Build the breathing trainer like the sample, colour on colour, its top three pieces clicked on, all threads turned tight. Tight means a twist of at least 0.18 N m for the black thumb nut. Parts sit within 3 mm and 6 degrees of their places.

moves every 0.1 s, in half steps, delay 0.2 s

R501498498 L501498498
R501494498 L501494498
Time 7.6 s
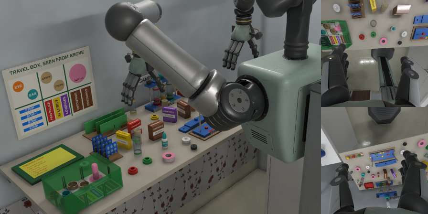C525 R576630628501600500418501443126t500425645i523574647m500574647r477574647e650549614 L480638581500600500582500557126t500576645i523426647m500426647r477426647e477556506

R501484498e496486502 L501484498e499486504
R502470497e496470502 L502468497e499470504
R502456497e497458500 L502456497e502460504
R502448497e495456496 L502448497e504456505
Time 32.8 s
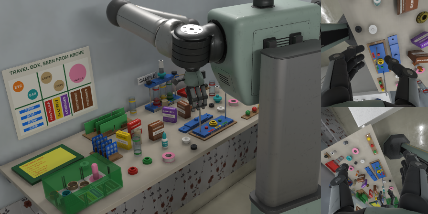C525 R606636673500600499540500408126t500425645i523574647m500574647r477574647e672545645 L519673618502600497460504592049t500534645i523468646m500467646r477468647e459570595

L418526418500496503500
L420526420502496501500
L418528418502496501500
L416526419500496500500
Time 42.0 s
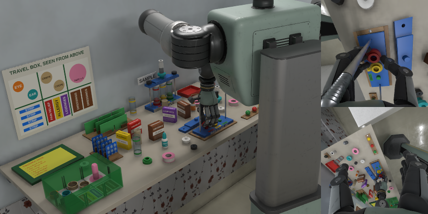C525 R606636673500600499539500408126t500425645i523574647m500574647r477574647e672545645 L539698636495599491453505588031t500523645i523482645m500475647r477482645e489584616

hold
hold
hold
hold
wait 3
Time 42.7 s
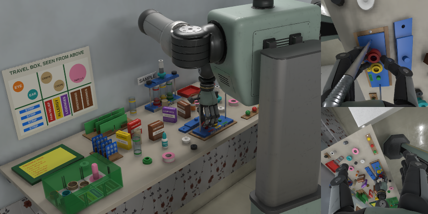C525 R606636673500600499539500408126t500425645i523574647m500574647r477574647e672545645 L539698636495599491453505588031t500523645i523482645m500475647r477482645e489584616

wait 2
L501500498
L501502498
hold
L500502497
L500504497
L500506497
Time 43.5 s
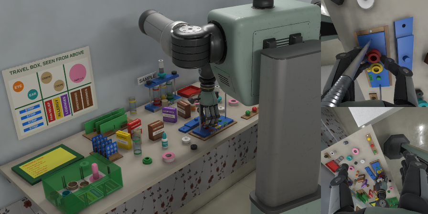C525 R606636673500600499539500408126t500425645i523574647m500574647r477574647e672545645 L539699637495599491453505588031t500523645i523482645m500475647r477482645e489584616

L498506496
L498504496
L500504497
L500504497
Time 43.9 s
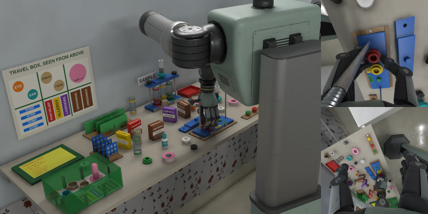C525 R606636673500600499539500408126t500425645i523574647m500574647r477574647e672545645 L539700636495599491453505588031t500523645i523482645m500475647r477482645e490585616

hold
hold
R500502497 Li500501500r500501500
R499524502500498500500t500503500i500496500m500496500r500496500 Lt500497499m500505499
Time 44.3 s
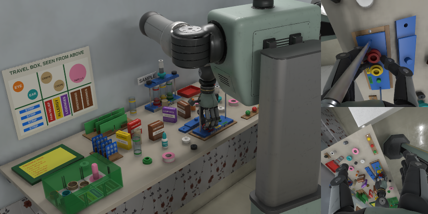C525 R606636673500600499539500408126t500425645i523574647m500574647r477574647e672545645 L539701636495599491453505588031t500523645i523482645m500475647r477482645e490586616

R499552509500494500500t500507500i500493500m500493500r500493500 L500496497t500501500i500499500m500500501r500499500
R501578516500490500500t500510500i500490500m500490500r500490500 Lm500499500
R502596521502488501500t500511500i500490500m500490500r500490500e485552534 Lt500501500i500498500r500498500
R502604521502488501500t500509500i500490500m500490500r500490500e490572537 Lt500501500i500498500m500499499r500498500
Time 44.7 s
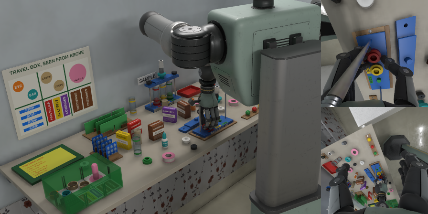C525 R606647675500600499543499410118t500431646i523566647m500566647r477566647e670550648 L539701636495599491453505588033t500524645i523482645m500473648r477482645e490585616

R501602518502490501500t500507499i500490499m500490499r500490499e490578535 Lt500502500i500498500m500498500r500497500
R501602518502490501500t500506499i500489499m500489499r500489499e489578529 Lt500506500i500494500m500495500r500494500
R501602518502488501500t500506500i500489500m500489500r500489500e487578525 Lt500509500i500489501m500492500r500489501
R503594517503488500500t500507500i500489500m500489500r500489500e485568521 Li500489501m500494500r500489501
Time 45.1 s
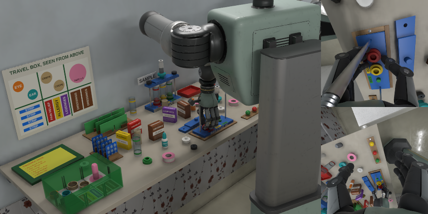C525 R607670680500600499551499414095t500441645i523554646m500554646r477554646e668566656 L539701637495599491453505588037t500526645i523479645m500471647r477479645e490585616

R501580516503490500500t500508499i500489500m500489500r500489500e477552518 Li500492501m500497500
R499564512502494501500t500509500i500488500m500488500r500488500e481544513 L498498496m500501500
R500542507502496501500t500510500i500488500m500488500r500488500e494542505 L498492496i500498500
R500520500t500510500i500488500m500488500r500488500 L498474496
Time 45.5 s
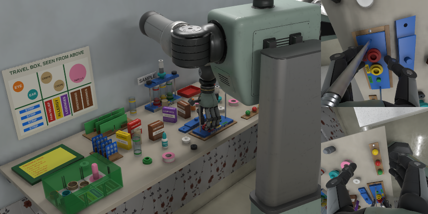C525 R607690684500600499558499418072t500449645i523539646m500539646r477539646e665578659 L539701636495599491453505588049t500533645i523469647m500466647r477468646e490585616

R500504497t500510500i500488500m500488500r500488500 L498450496i500499500
Rt500510500i500495500m500495500r500495500 L495416496
R500498497t500510500i500495500m500495500r500495500 L493396490500502500500
Rt500511500 L480392480500506500500
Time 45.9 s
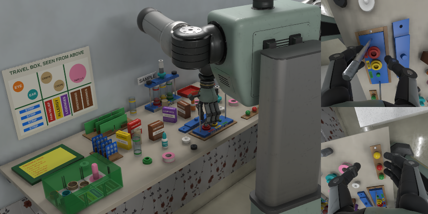C525 R607692684500600500558500419051t500459645i523528647m500528647r477528647e665581659 L539690636495599491453505588049t500534645i523468647m500467647r477468646e487578615

Rt500512500 L465406467501508498500e456430465
Rt500508498i500495499m500495499r500495499 L442450448501514498500
Rt500501500i500499500m500499500r500499500 L422496431501518498500
R498498496t500502500 L412522421502520497500
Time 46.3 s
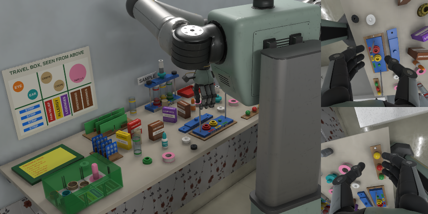C525 R608692684500600500558500419035t500471645i523524646m500524646r477524646e665581659 L529672628495600493461504592049t500534645i523468647m500467647r477468646e476564607

Rt500506499i500498500m500498500r500498500 L412530421502520497500
Rt500517495i500492498m500492498r500492498 L416532422502520497500e423514429
Rt500502500i500501500m500501500r500501500 L416530422504520498500e424520418
L419530424504520498500e417544400
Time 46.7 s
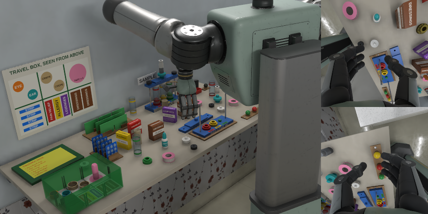C525 R607692684500600500558500419023t500479643i523520645m500520645r477520645e665581659 L509679611497600496476503597049t500534645i523468647m500467647r477468646e457567592

L415534423502520497500e420550385
L416538424502520497500e430556372
L419542428503520500500e440570358
L425544433501518498500e458562363
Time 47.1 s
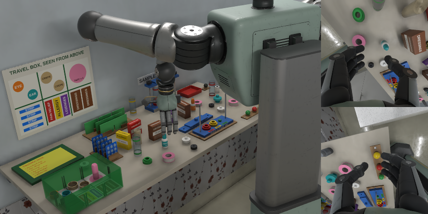C525 R607692684500600500558500419032t500475645i523524646m500524646r477524646e665580659 L491687595499600499491501600049t500534645i523468647m500467647r477468646e439577567

L436542441501514498500e476548376
Rt500499500 L453532456503512500500
L466524468502508501500
L483512483500504500500
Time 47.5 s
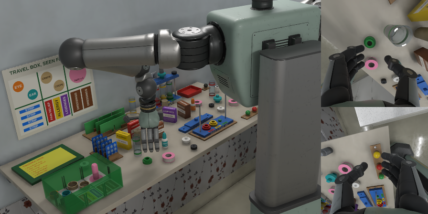C525 R607692684500600500558500419032t500474645i523524646m500524646r477524646e665581659 L479695584500600500501500600049t500534645i523468647m500467647r477468646e433588539

hold
hold
hold
hold
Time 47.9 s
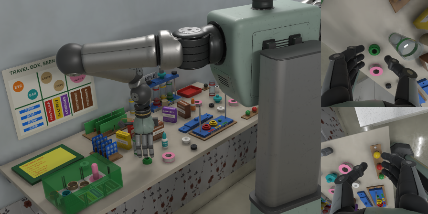C525 R607692684500600500558500419033t500474645i523524646m500524646r477524646e665581659 L476696582500600500502500600049t500534645i523468647m500467647r477468646e432589535

hold
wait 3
L502500501
R502498501
L503500500
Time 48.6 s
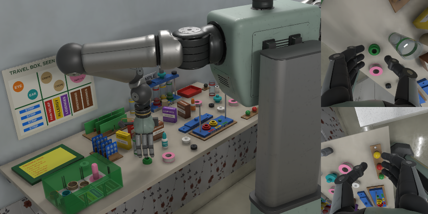C525 R607692684500600500558500419033t500473645i523524646m500524646r477524646e665581659 L476696583500600500502500600049t500534645i523468647m500467647r477468646e432589536

R501498498
hold
hold
L500504497
L498512496
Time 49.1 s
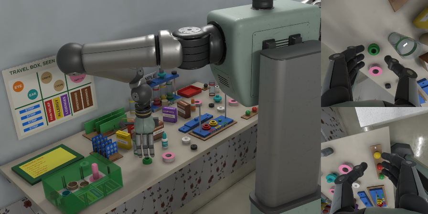C525 R607692685500600500558500419033t500473645i523524646m500524646r477524646e665581659 L477697583500600500502500600049t500534645i523468647m500467647r477468646e432589536

L500520497
L501528498
L501530498
L501528498
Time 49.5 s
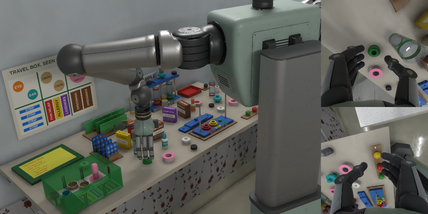C525 R607692685500600500558500419033t500473645i523524646m500524646r477524646e665581659 L476701583500600500502500600049t500534645i523468647m500467647r477468646e433590537

L501520498e502518501
L502514497e502518497
L501508496
hold
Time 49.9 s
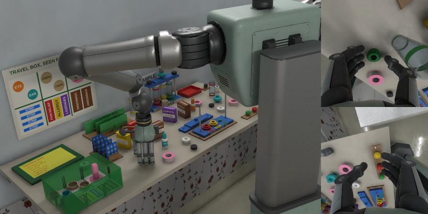C525 R607692685500600500558500419033t500473645i523524646m500524646r477524646e665581659 L476706583500600500502500600049t500534645i523468647m500467647r477468646e433594537

R501500498
hold
Lt500498500i500502500m500502500r500501500
L500500500t500495500i500505500m500506500r500505500
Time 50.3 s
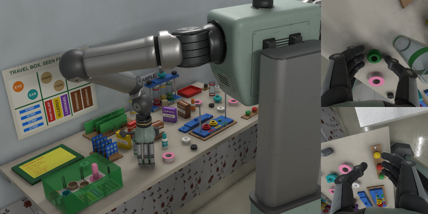C525 R607692685500600500558500419033t500473645i523524646m500524646r477524646e665581660 L476706582500600500502500600049t500534645i523468647m500467647r477468646e433594537

Lt500491500i500508500m500509500r500508500
L500500500t500489500i500511500m500512500r500511500
L500500500t500488500i500512500m500513500r500512500
Lt500498500i500501500m500501500r500501500
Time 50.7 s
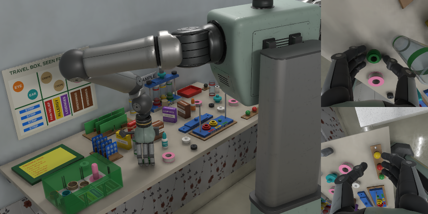C525 R607692685500600500558500419033t500473645i523524646m500524646r477524646e665581660 L476706583500600500502500600035t500527645i523475647m500474647r477475646e433594538

L501500498t500496498i500499499m500502498r500499499
Lt500493497i500499499m500504498r500499499
Lm500505498
Lt500493498i500503500m500508499r500503500
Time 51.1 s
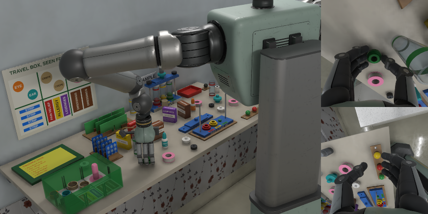C525 R607692685500600500558500419033t500473645i523524646m500524646r477524646e665581660 L476707583500600500502500600032t500524645i523478646m500474647r477478646e433594538

hold
hold
Lt500493498i500502499m500509498
Lr500501500
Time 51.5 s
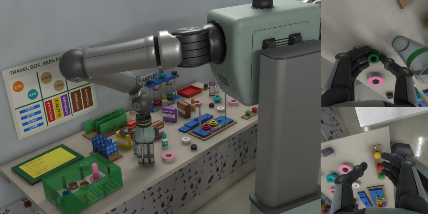C525 R607692685500600500558500419033t500473645i523524646m500524646r477524646e665581660 L476706583500600500502500600031t500523644i523482645m500474647r477481646e433594538

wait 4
L501496498
L504476501
L513452509500496500500
L535432530500486500500
L557420551498478499500
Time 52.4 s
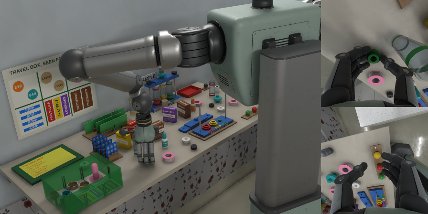C525 R607692685500600500558500419033t500473645i523524646m500524646r477524646e665581660 L477703583500600500502500600031t500523644i523482645m500474647r477482646e433592538

L573426566497474498500e515472612
L585436574498470496500e525470625
L587444574500466497500e535466625
Re497498500 L584446571500466497500e547454619
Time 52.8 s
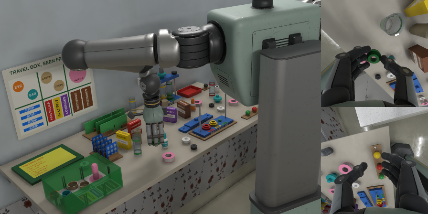C525 R607692685500600500558500419033t500473645i523524646m500524646r477524646e665581660 L492685597502600499482501598030t500523644i523482645m500474647r477482646e436587559

L587442574500466497500e556450613
L586444572498466496500e563442600
L586444575499466494500e565446587
Re497506500 L586448575501466496500e565464577
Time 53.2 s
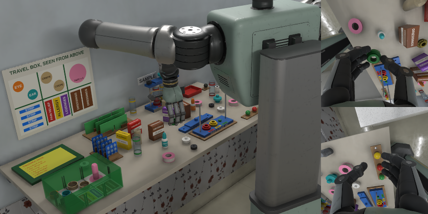C525 R607692685500600500558500418033t500473645i523524646m500524646r477524646e665580659 L509675612503600499461502592030t500523644i523482645m500474647r477482646e448575583

L588460576501466496500e570482573
L590474577501464496500e580478570
L590490580502464497500e588480569
L590508580502464497500e589504565
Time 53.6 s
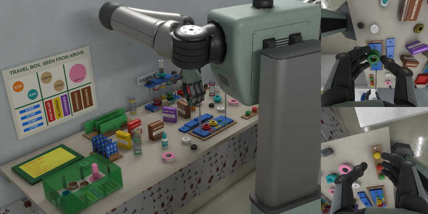C525 R607692685500600500558500419033t500473645i523524646m500524646r477524646e665581659 L529665629507600500438504578030t500523644i523482645m500474647r477482646e465568600

L588528576502466497500e584528558
L578548566504470495500e578548549
L551576545502478497500e560560536
L523600519501490498500e534572522
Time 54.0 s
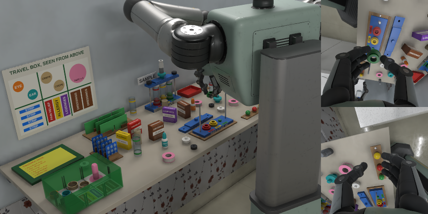C525 R608692685500600500558500419033t500473645i523524646m500524646r477524646e665581659 L549669647508600503420505559030t500523644i523482645m500474647r477482646e484573613

Re496504502 L505604504503496500500e516582509
L498590496
L496568495
L498548496
